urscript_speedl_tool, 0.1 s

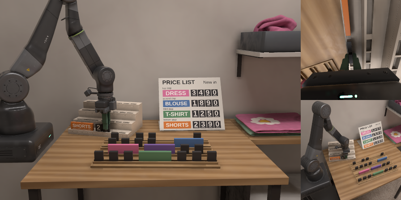R -195 379 1261, 0 100 0, 29 0 96, 11. Base. Camera 1225, 0 20 98, 100 1 0

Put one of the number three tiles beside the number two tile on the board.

speedl(in_tool([0.001, 0.000, 0.008, 0.03, -0.01, -0.01]), a=5)
rq_move(200)
set_base([0.000, 0.000, 0.00])
